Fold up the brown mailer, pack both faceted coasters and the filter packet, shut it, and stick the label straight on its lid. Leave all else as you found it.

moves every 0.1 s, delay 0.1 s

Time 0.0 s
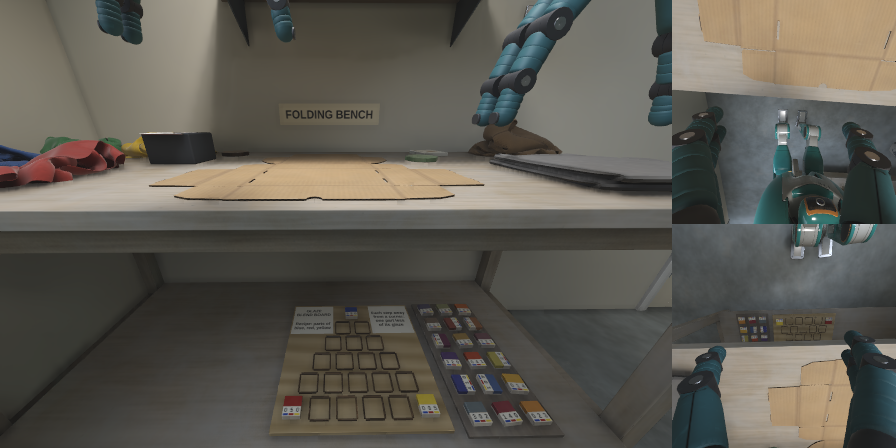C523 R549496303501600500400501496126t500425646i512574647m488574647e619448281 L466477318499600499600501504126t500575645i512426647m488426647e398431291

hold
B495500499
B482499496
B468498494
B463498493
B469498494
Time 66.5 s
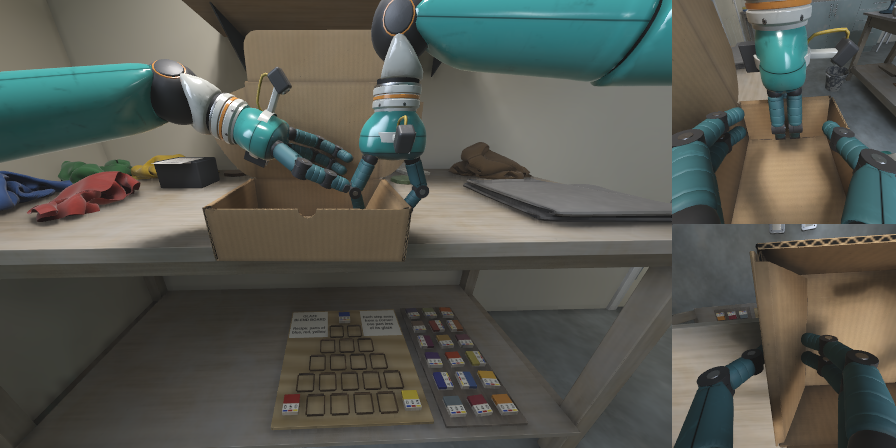C523 R518532334501600500400501500025t500481645i512524646m488524646e583482300 L506512335595531500496511401086t500552646i512449647m488449647e399505280

Ri500494499m500494499 L531503500500500492500e521514504
R501500500t500507498i500494499m500494499 L528508500500500497500
R501500500t500507498i500493499m500493499 L525508500500500498500
Rt500508497i500492498m500492498 L516505500
R501501500t500509497i500491498m500491498
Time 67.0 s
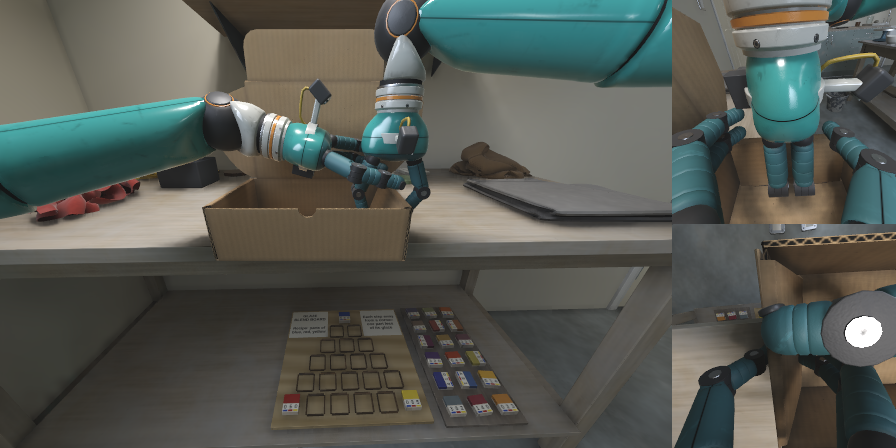C523 R519532334500600500400500500022t500483644i512523646m488523646e584482300 L517514335597526500496511401086t500552646i512449647m488449647e409510283

R502501500t500510497 L500501500
Rt500511496i500490497m500490497
Rt500512496i500490497m500490497
R501501500t500513496i500489497m500489497
R502501500
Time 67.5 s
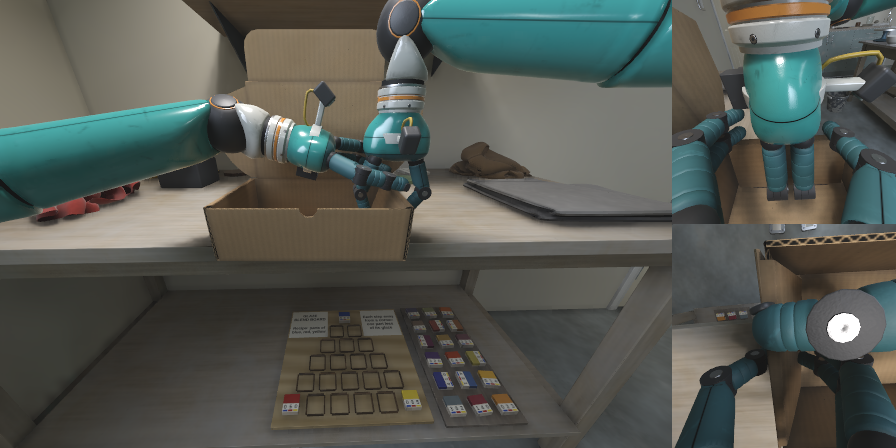C523 R519532334500600500400500500020t500485645i512522646m488522646e584482300 L517515335596526500497511401086t500552646i512449647m488449647e409510283

Rt500514494i500487496m500487496
Rt500515494i500485496m500486496
Rt500516493i500485495m500485495
hold
Rt500517493i500484495m500484495
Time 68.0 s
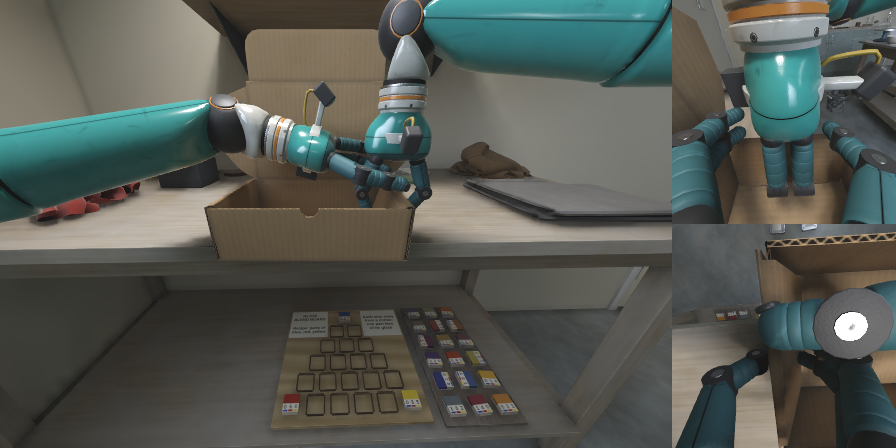C523 R520532334500600500400500500019t500485645i512521646m488521646e584482300 L517515335596526500497511401086t500552646i512449647m488449647e409510283

Rt500518492
Rt500519491i500483494m500483494
hold
Rt500520491i500482494m500482494
Rt500520490
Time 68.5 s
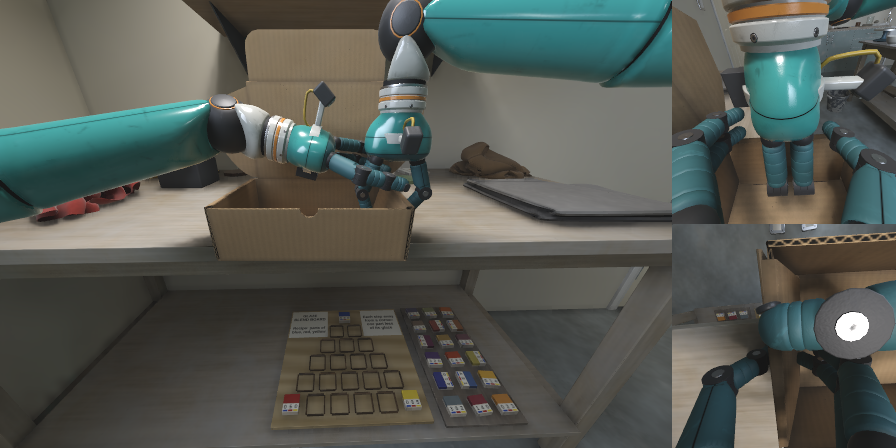C523 R520532334500600500400500500015t500486644i512519646m488519646e584482300 L517515335596526500497511401086t500552646i512449647m488449647e409510283

Rt500521489i500482493m500482493
Rt500521489i500482493m500482493
R500500500
Rt500518491i500485494m500485494
Ri500484494
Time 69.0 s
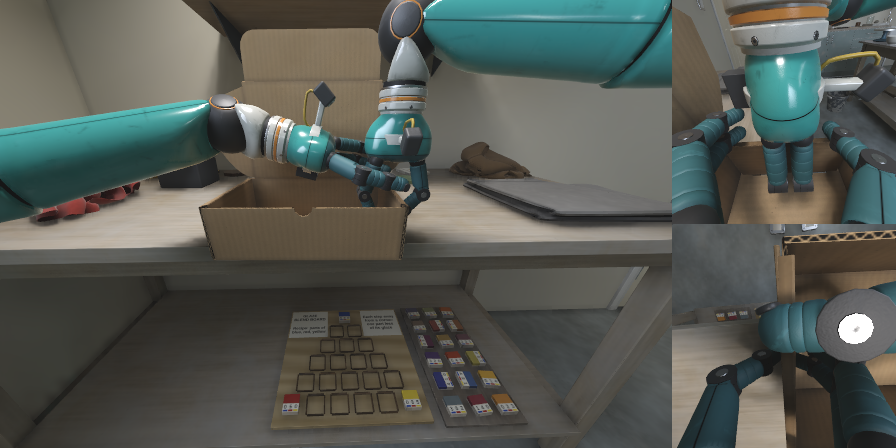C523 R520532334500600500400500500003t500493642i512513644m488513644e585482300 L517515335596526500497511401086t500552646i512449647m488449647e409510283

Rt500514493i500487495m500488495 L500503500
R500501500t500511496i500490497m500490497 L499507500
R500502500t500508497i500492497m500492497 L499511500
R500503500t500506498i500493498m500494498 L499512500
Rt500505498i500494498m500495498 L500509500t500500499
Rt500504498i500495498 L500508500
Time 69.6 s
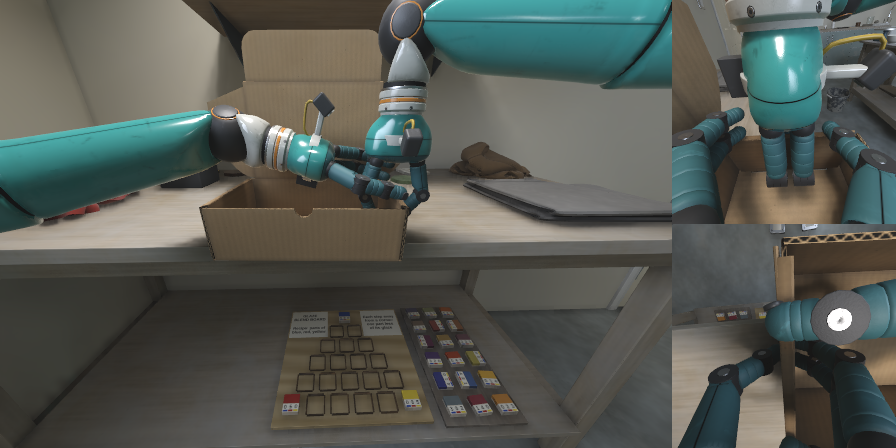C523 R520533334500600500400500500004t500492643i512514645m488514645e585483300 L517518335597526500497511401086t500552646i512449647m488449647e410512282

Rt500503499m500495498
Rt500504499i500494498m500494498
R500502500 L499507500
Rm500495499
Rt500511495i500489496m500490496 L498504500
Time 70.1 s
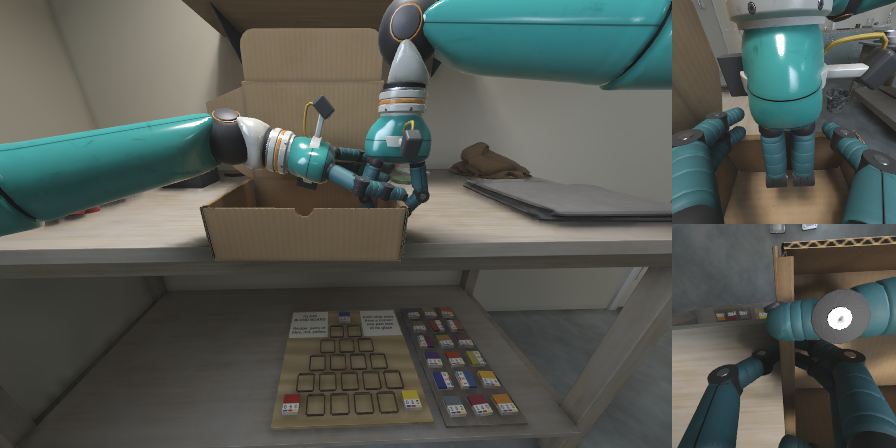C523 R520533334500600500400500500005t500492643i512514645m488514645e585483300 L517518336597525500497510401086t500552645i512449647m488449647e410512282

Rt500520489i500482492m500483492 L497500500
Rt500521488i500481491m500481491 L496495500
Rt500521488i500481491 L495491500t500501501
R500501504 L484487501
R500501513 L466485501500500502500
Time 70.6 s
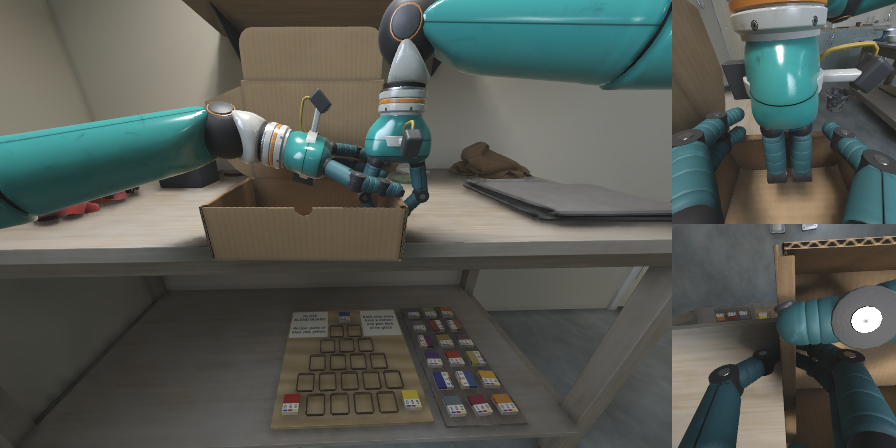C523 R520533334500600500400500500003t500493643i512513645m488513645e584482300 L515515335596526500497511401086t500552646i512449647m488449647e407510281

R499501519 L452485500500500503500e466484490
R498501521500499500500 L448485500500500503500
R499500521 L448487500500500504500
R500500521500499500500 L448489500500501506500
R499500521 L447491500500501508500
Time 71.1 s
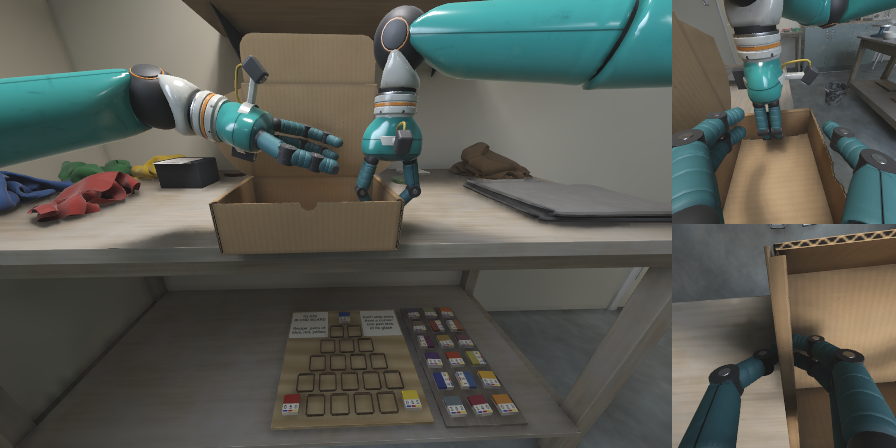C523 R520533344500600500400500498003t500493643i512513645m488514645e579481302 L489508335595533500497511401087t500553646i512449647m488449647e390502275

R499500521 L447492501500500508500
R499499520500499500500 L447492500500500508500e476477488
R499499520 L447492500500500508500e478476488
R499499516501499500500 L460493500500501506500e485482491
R500500508 L481497500
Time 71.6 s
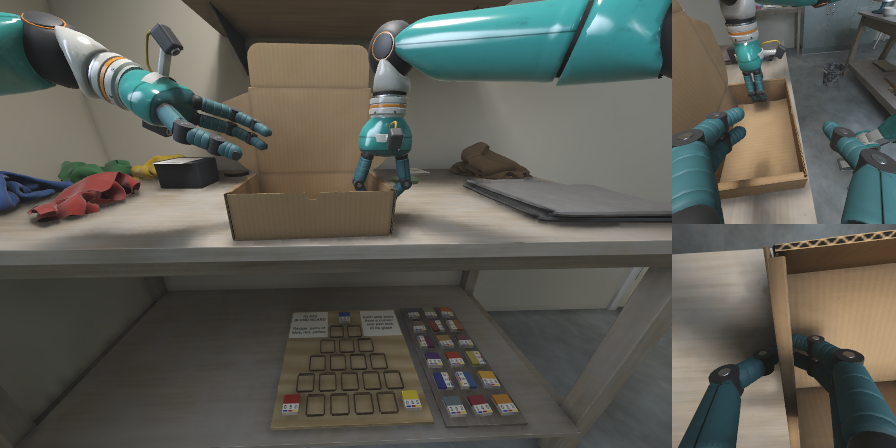C523 R519533355500600499400500496003t500493643i512513645m488514645e572479304 L461504335589546500495510401087t500553646i512449647m488449647e378491268

L496500500
hold
hold
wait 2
R499501499
hold
